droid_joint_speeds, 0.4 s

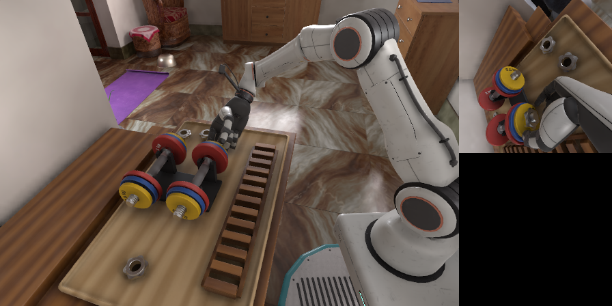R joints 58 39 86 17 102 -26, 520 -304 82, 20 97 -13, 53 -22 -82, 45, tips 21 21 176, 21 114 178, 9 61 105, -14 57 93, -31 56 84. Torso joints 362. Base. Camera 463 332 596, 2 -76 -65, -100 1 -4

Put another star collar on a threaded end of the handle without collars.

[0.00, -0.08, -0.19, -0.24, 0.02, 0.19, 0.73, 0.001, 0.001, -0.001, 0.001, 0.000, -0.002, -0.001, 0.001, -0.001, 0.000, 0.000, 0.002, 0.000, 0.001, 0.003, 0.000, 0.000, 0.000, 0.000]
